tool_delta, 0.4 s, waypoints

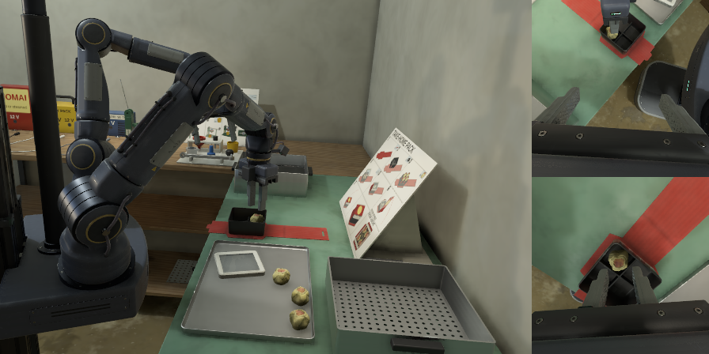R -3 436 1129, 1 100 0, 68 0 -73, 32. L -136 293 1283, 25 88 -40, -84 0 -54, 110. Base. Camera 507, 2 30 95, 100 -5 0

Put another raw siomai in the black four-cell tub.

R420637485501500492500 L500500500500500500500
